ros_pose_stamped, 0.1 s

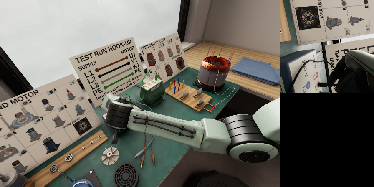R 675 241 905, 25 -62 -74, 95 31 6, 8, tips 23 37 129, 23 76 131, 8 52 89, -14 48 79. Camera 272 431 1362, 60 -47 -65, -66 -75 -7
pose: {position: {x: 0.6751, y: 0.2406, z: 0.9054}, orientation: {x: 0.558, y: 0.748, z: -0.186, w: 0.306}}
gripper: {position: 0.0082}
thumb: {thumb_x: 0.0226, thumb_y: 0.0369, thumb_z: 0.1286}
index: {index_x: 0.0235, index_y: 0.0759, index_z: 0.1306}
middle: {middle_x: 0.0081, middle_y: 0.0523, middle_z: 0.0892}
ring: {ring_x: -0.0136, ring_y: 0.0482, ring_z: 0.0794}

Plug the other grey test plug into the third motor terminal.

pose: {position: {x: 0.6410, y: 0.2416, z: 0.9028}, orientation: {x: 0.592, y: 0.753, z: -0.147, w: 0.246}}
thumb: {thumb_x: 0.0228, thumb_y: 0.0362, thumb_z: 0.1289}
index: {index_x: 0.0234, index_y: 0.0757, index_z: 0.1305}
middle: {middle_x: 0.0080, middle_y: 0.0524, middle_z: 0.0892}
ring: {ring_x: -0.0136, ring_y: 0.0479, ring_z: 0.0786}
